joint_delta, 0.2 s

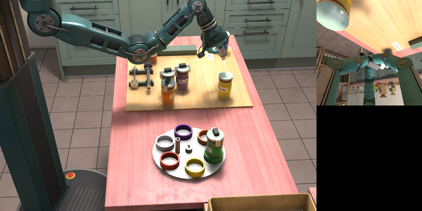R joints -25 56 77 -17 -103 -98, 640 287 182, 20 52 -83, -60 73 32, 10, tips 0 -10 149, 13 8 151, -13 7 151. Torso joints 635. Base. Camera 721 -1075 962, -19 77 -61, 97 23 -2

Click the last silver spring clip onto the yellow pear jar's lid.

R502557393454550347510t500519488i465483472m535484472 B500500500
